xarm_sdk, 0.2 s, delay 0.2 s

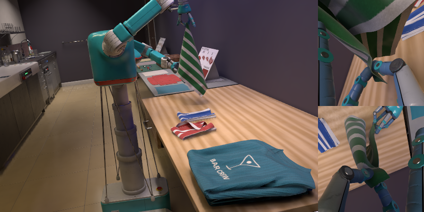R 461 24 1307, 7 15 -99, 87 47 13, 0, tips 0 -4 119, 83 0 119, 0 4 120, -79 0 121. L 446 102 1009, 52 -82 -24, -85 -53 -2, 0, tips 0 8 120, 83 0 119, 0 -4 118, -76 0 122. Base. Camera 151 -1790 1357, 5 96 -29, 99 -8 -11
right.set_servo_cartesian([461.3, 23.7, 1307.3, 172.6, -5.5, 118.9])
right.set_gripper_position(0)
right.move_thumb(0.0, -4.0, 119.1)
right.move_index(82.7, 0.0, 119.0)
right.move_middle(0.0, 3.8, 119.8)
right.move_ring(-79.0, 0.0, 120.7)
left.set_servo_cartesian([445.8, 101.7, 1008.5, -175.8, -76.3, -62.3])
left.set_gripper_position(0)
left.move_thumb(0.0, 7.5, 120.3)
left.move_index(83.3, 0.0, 118.7)
left.move_middle(0.0, -4.1, 118.0)
left.move_ring(-75.8, 0.0, 121.9)
base.move(0.0, 0.0, 0.0)

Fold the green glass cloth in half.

right.set_servo_cartesian([462.0, 17.5, 1303.9, 171.6, -3.4, 132.1])
right.set_gripper_position(3)
right.move_thumb(0.0, 16.2, 101.9)
right.move_index(85.3, 0.0, 117.0)
right.move_middle(0.0, -26.9, 89.6)
right.move_ring(-79.2, 0.0, 120.6)
left.set_servo_cartesian([450.4, 111.7, 1015.8, -179.8, -71.7, -70.5])
left.move_thumb(0.0, -14.7, 103.0)
left.move_index(85.2, 0.0, 118.1)
left.move_middle(0.0, 23.3, 92.2)
left.move_ring(-75.4, 0.0, 122.1)
